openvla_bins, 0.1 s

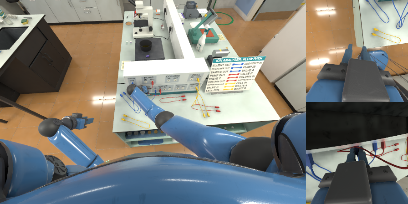R -53 -83 945, 35 -3 94, 89 -29 -35, 14. L -385 105 682, 11 2 99, 98 19 -11, 30. Base. Camera 1670, 0 -50 -87

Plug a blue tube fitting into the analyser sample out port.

128 128 128 128 128 128 77 128 128 128 128 128 128 80 128 128 128
